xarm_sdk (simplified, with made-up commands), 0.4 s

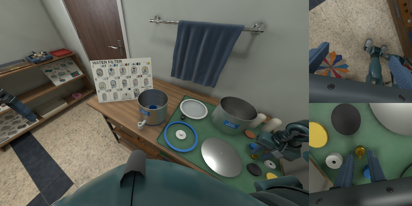R 219 -519 53, 0 -1 -100, 77 64 0, 25. L 350 398 304, 1 0 -100, 18 -98 0, 110. Base. Head -8 45. Camera 110 -11 563, 70 -10 -70, -14 -99 0
right.set_servo_cartesian([219.1, -518.8, 53.2, -179.9, 0.3, 129.7])
right.set_gripper_position(196)
left.set_servo_cartesian([350.5, 398.3, 304.2, -179.9, -0.4, 10.3])
left.set_gripper_position(850)
base.move(0.0, 0.0, 0.0)
head.move(-8.0, 44.7)

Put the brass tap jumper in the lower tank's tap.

right.set_servo_cartesian([218.7, -519.0, 43.7, -180.1, 0.7, 129.7])
right.set_gripper_position(3)
left.set_servo_cartesian([350.6, 398.3, 304.2, -179.8, -0.4, 10.3])
